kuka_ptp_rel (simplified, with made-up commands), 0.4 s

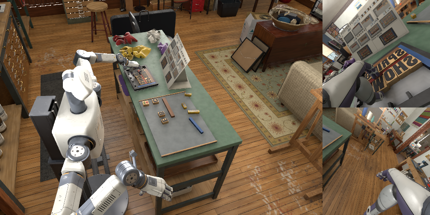R joints 85 95 -54 129 -92 83 -144, 403 -381 269, 0 0 -100, 100 0 0, 96, tips 15 -12 123, 21 106 124, 4 106 125, -13 107 122, -28 104 102. L joints 80 112 -107 76 -40 23 130, 318 780 34, 19 7 -98, -93 -32 -20, 44, tips 14 -16 124, 24 -75 126, 6 -75 126, -10 -43 56, -22 -42 51. Torso joints 660. Base. Camera 363 -862 1249, 7 71 -70, 100 -7 3

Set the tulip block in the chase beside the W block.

R: PTP_REL {A1 0.03, A2 0.11, A3 0.01, A4 0.06, A5 0.06, A6 -0.03, A7 -0.02}
L: PTP_REL {A1 0.41, A2 -0.58, A3 -0.31, A4 -0.42, A5 0.85, A6 -0.66, A7 -0.92}
L: GRIP(47.3)
L: SET_thumb({thumb_x 0.0, thumb_y -1.0, thumb_z -0.1})
L: SET_index({index_x 0.0, index_y -1.3, index_z 0.0})
L: SET_middle({middle_x 0.0, middle_y -1.2, middle_z -0.1})
L: SET_ring({ring_x 0.1, ring_y 1.5, ring_z 4.5})
L: SET_little({little_x -0.7, little_y -0.8, little_z 2.4})
